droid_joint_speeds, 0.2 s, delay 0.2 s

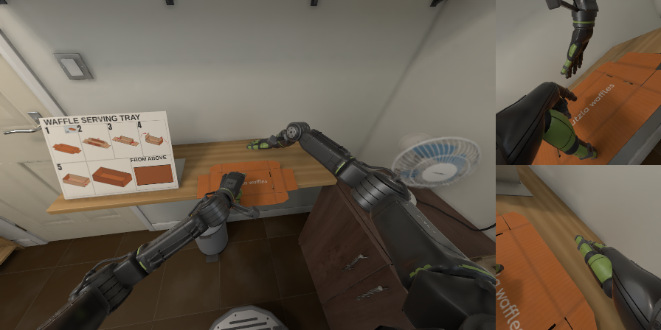R joints 68 28 -61 59 78 -55 -5, 663 -141 44, -4 20 -98, 87 49 6, 30, tips 60 101 75, 26 141 101, 5 151 104, -17 141 103, -38 119 90. L joints 36 18 -58 108 -6 -61 50, 524 -37 29, 46 -19 -87, -81 32 -49, 63, tips 15 6 124, 15 -99 125, 6 -44 74, -10 -40 66, -22 -39 60. Torso joints 409. Base. Head -7 42. Camera 107 -11 525, 74 -9 -67, -12 -99 0

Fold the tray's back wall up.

[0.00, 0.00, 0.00, 0.00, 0.00, 0.00, 0.00, 1.00, 0.010, -0.013, 0.011, -0.002, -0.100, -0.034, -0.001, -0.151, -0.026, 0.011, -0.180, -0.017, 0.025, -0.169, 0.011, 0.00, 0.00, 0.00, 0.00, 0.00, 0.00, 0.00, 0.35, 0.000, 0.000, 0.000, 0.000, 0.000, 0.000, 0.000, 0.000, 0.000, 0.000, 0.000, 0.000, 0.000, 0.000, 0.000, 0.000, 0.000, 0.000, 0.00, 0.00, 0.00]
